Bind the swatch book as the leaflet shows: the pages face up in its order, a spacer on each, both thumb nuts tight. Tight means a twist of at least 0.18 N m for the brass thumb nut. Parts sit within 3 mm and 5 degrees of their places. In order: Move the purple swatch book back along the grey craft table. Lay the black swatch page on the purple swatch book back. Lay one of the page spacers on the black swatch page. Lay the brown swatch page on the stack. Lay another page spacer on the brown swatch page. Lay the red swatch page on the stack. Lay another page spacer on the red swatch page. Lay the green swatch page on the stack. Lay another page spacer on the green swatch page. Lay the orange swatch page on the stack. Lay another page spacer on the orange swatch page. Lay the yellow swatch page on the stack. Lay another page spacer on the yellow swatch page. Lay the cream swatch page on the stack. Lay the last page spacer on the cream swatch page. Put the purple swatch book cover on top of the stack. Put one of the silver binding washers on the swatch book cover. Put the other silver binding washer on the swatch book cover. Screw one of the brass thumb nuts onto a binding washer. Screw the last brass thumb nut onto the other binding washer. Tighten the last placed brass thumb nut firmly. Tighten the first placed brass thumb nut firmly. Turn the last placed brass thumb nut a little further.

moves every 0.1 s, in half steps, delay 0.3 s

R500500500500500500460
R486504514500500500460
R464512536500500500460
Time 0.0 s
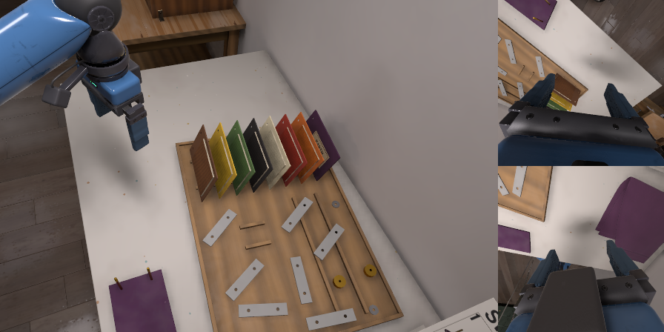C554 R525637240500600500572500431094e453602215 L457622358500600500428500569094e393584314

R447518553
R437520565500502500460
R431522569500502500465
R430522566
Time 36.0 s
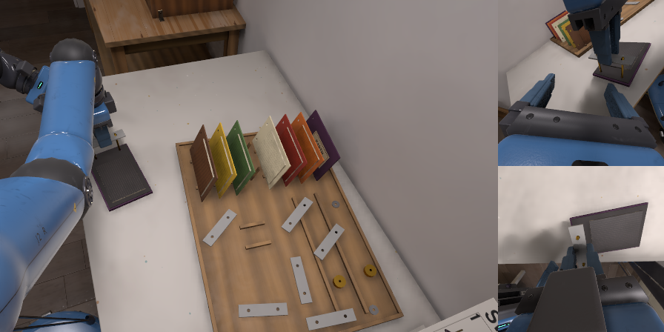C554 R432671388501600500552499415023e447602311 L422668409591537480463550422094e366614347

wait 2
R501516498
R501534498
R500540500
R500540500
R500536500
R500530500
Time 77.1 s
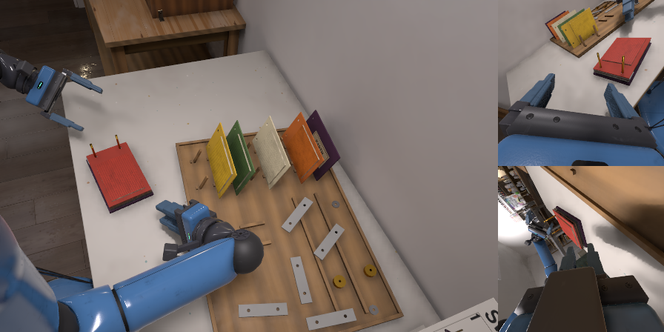C554 R476673342434552555523583449025e445626273 L422667409591537480463550422094e362626343

R563498452472516482500
R562500450471516479500
R564500446471516479500
R562500445473518480500
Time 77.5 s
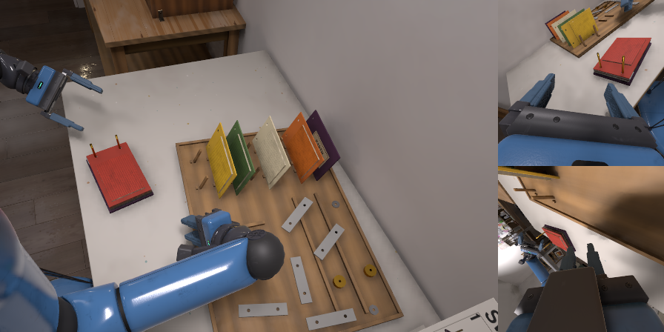C554 R490672332449571549525567430025e446626275 L422667409591537480463550422094e362626343

R562502444473518480500
R563502442473516480500
R561500441471516479500
R561500441471518479500
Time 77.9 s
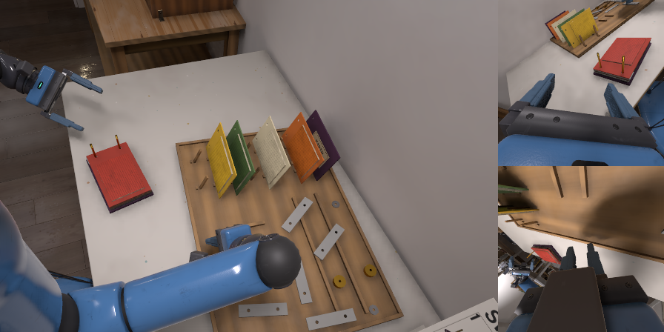C554 R503672320466586538523547415025e447627276 L422667409591537480463550422094e362626343

R559498442473516480500
R556496443473516480500
R547496451471516479500
R537498460472516482500
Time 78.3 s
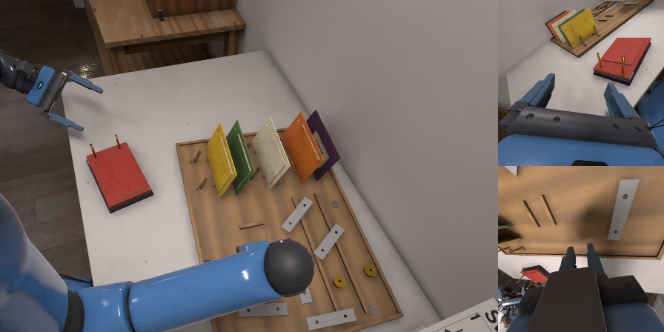C554 R515672309482595524517528405025e449627277 L422667409591537480463550422094e362626343

R524508474481512487500
R513518488490506492500
R504514495495502496500
hold
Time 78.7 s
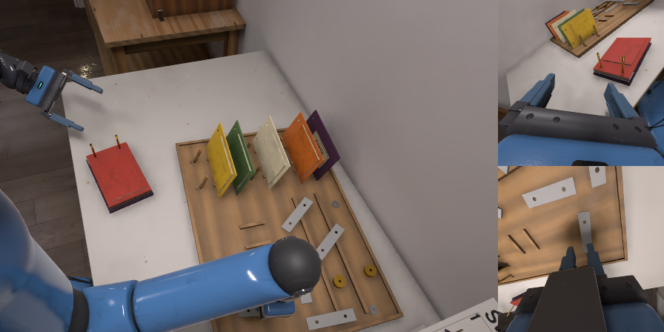C554 R526672297498600504507504400025e450627277 L422667409591537480463550422094e362626343

R500500500
hold
hold
R499510502500500500511
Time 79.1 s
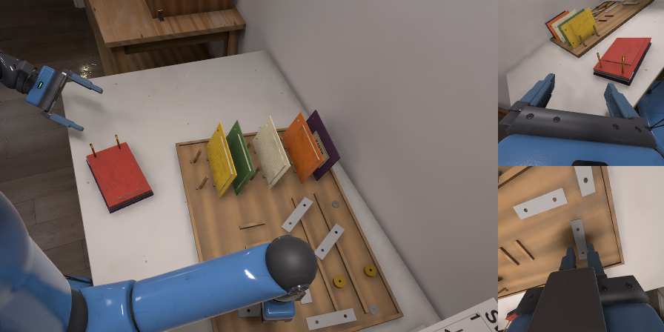C554 R527675296501600501505501400025e449627277 L422667409591537480463550422094e362626343

R499522502
R499524502497500501500
R500522500
R502522501
R500522500
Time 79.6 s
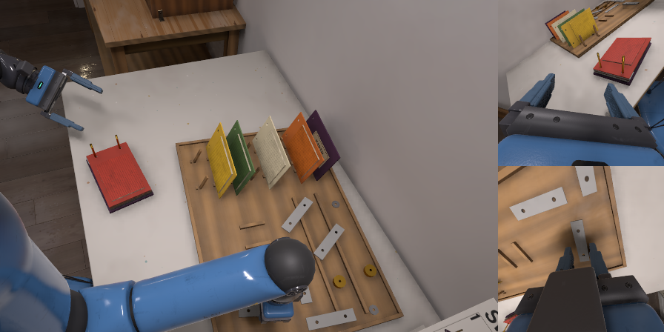C554 R526679297500600500505500400036e449627277 L422667409591537480463550422094e362626343

R500520500
R500518500
R500512500
hold
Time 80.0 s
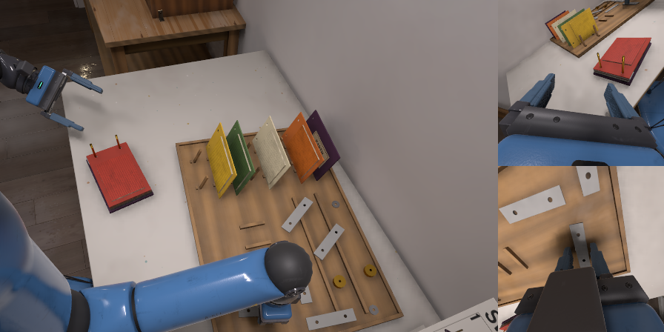C554 R527683297500600500505500400036e449627277 L422667409591537480463550422094e362626343

hold
hold
R500498500500500500464
hold
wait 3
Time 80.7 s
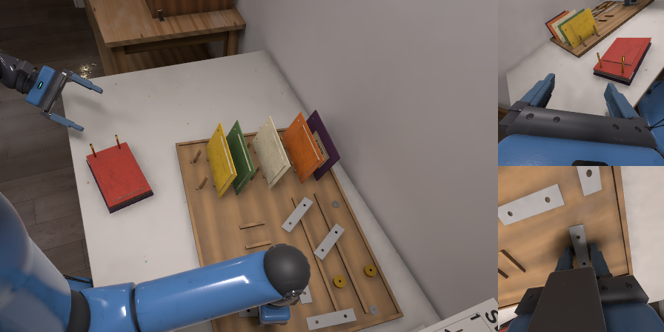C554 R527685297500600500505500400036e449627277 L422667409591537480463550422094e362626343

hold
R497486503500498500500
R490460509500496500500
R472454531500492500500
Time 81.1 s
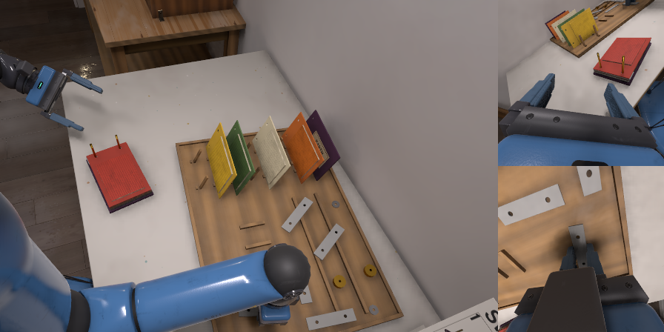C554 R527685297500600500505500400023e449627277 L422667409591537480463550422094e362626343

R448470558501488503500
R429482575501486504500
R425486582501486504500
R423488581501486503500
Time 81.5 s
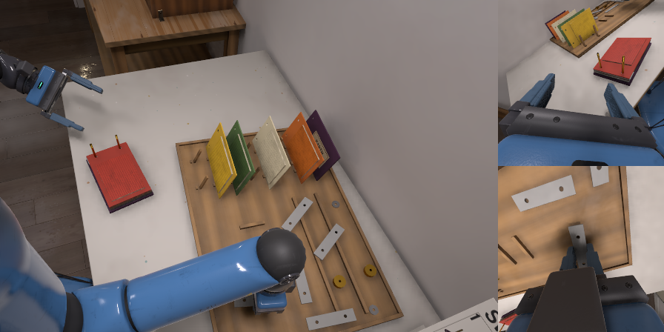C554 R520677304500600500511500401023e446626275 L422667409591537480463550422094e362626343

R423490579503486503500
R423490579503488503500
R421488578503488503500
R420488578503488503500
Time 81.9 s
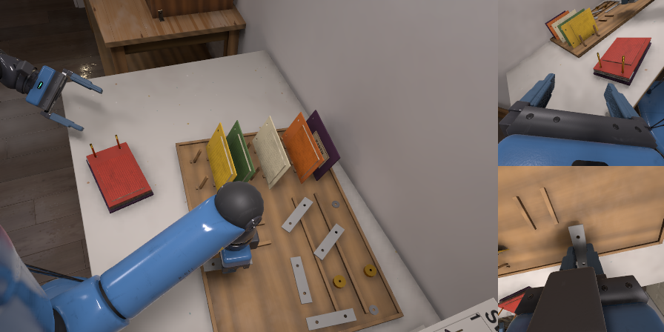C554 R504674322499600499522500402023e445626269 L422667409591537480463550422094e362626343

R420488578501488503500
R420488578502488501500
R420488576502490501500
R418486575501490503500
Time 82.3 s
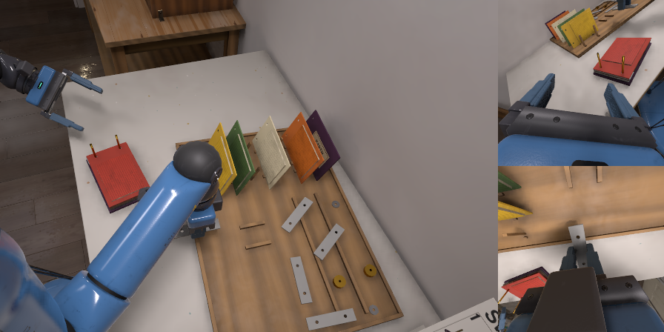C554 R486672339498600500530500405023e450626269 L422667409591537480463550422094e362626343

R418486575501490503500
R419486573502490501500
R417486573502490501500
R415486572500490500500
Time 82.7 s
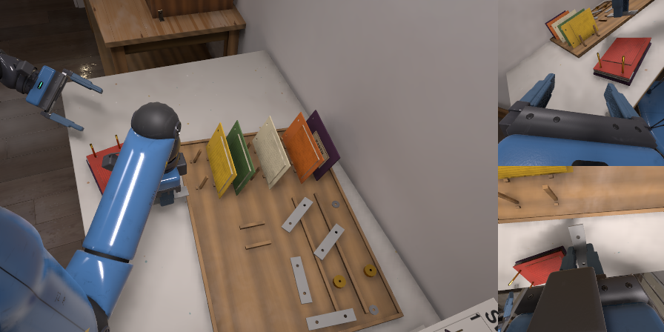C554 R471669353498600500537501407023e454627275 L422667409591537480463550422094e362626343

R415484572500490500500
R418484571500490500500
R418484569500490500500
R434492555501490498500
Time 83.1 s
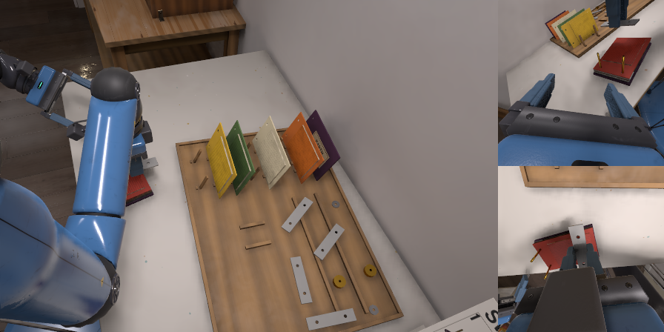C554 R450666371499600500545500411023e454626293 L422667409591537480463550422094e362626343

R461508533
R485514514502498501500
R497506503
hold
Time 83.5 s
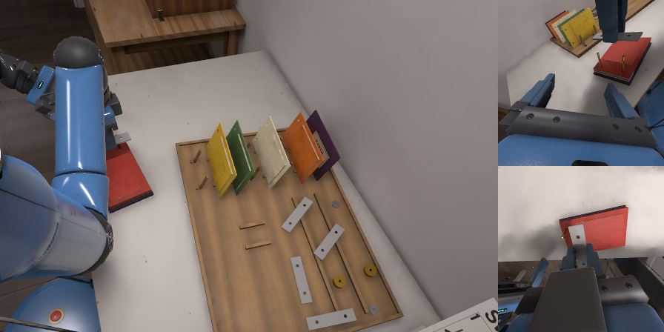C554 R436665382501600500551499414023e450623306 L422667409591537480463550422094e362626343

hold
hold
hold
hold
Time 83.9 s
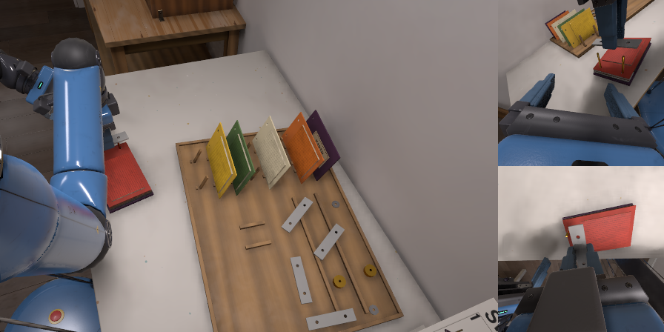C554 R436666383500600501551500414023e450623305 L422667409591537480463550422094e362626343

hold
hold
hold
R492502512500498500500
R486506523
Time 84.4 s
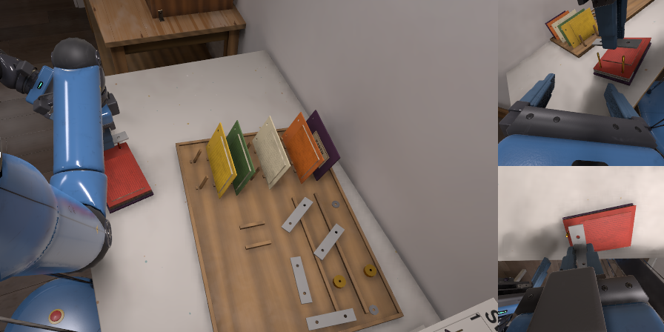C554 R436666383500600500551500414023e450623306 L422667409591537480463550422094e362626343

R486510521
R490510516
R495510509
R499510502
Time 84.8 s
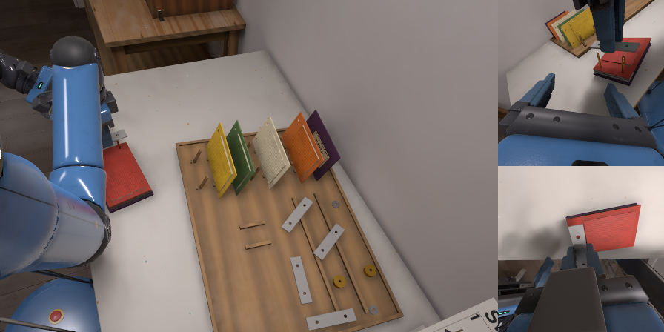C554 R434667386500600500552500414023e449621309 L422667409591537480463550422094e362626343

R500508500
R501508498
R501508498
R500506500
